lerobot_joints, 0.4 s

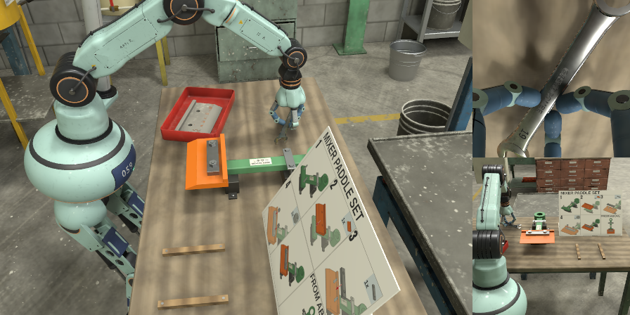R joints -23 46 75 -3 51 30, 545 241 24, 0 1 -100, 100 -9 0, 15, tips 0 -21 134, 10 8 130, -10 8 130. Torso joints 274. Base. Camera 683 -880 783, -22 75 -62, 97 24 -4
{"j1.pos": -22.9, "j2.pos": 46.2, "j3.pos": 74.9, "j4.pos": -3.4, "j5.pos": 51.2, "j6.pos": 29.7, "grip.pos": 11, "thumb_x.pos": 0.0, "thumb_y.pos": -20.8, "thumb_z.pos": 133.6, "index_x.pos": 10.4, "index_y.pos": 7.9, "index_z.pos": 130.1, "middle_x.pos": -10.4, "middle_y.pos": 8.1, "middle_z.pos": 130.0, "t1.pos": 273.9, "forward.pos": 0.0, "left.pos": 0.0, "turn_left.pos": 0.0}

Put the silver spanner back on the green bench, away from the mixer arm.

{"j1.pos": -25.6, "j2.pos": 51.2, "j3.pos": 65.0, "j4.pos": -3.5, "j5.pos": 56.5, "j6.pos": 10.4, "grip.pos": 9, "thumb_x.pos": 0.0, "thumb_y.pos": -17.0, "thumb_z.pos": 131.0, "index_x.pos": 11.4, "index_y.pos": 6.4, "index_z.pos": 130.5, "middle_x.pos": -11.7, "middle_y.pos": 6.8, "middle_z.pos": 130.5, "t1.pos": 273.9, "forward.pos": 0.0, "left.pos": 0.0, "turn_left.pos": 0.0}
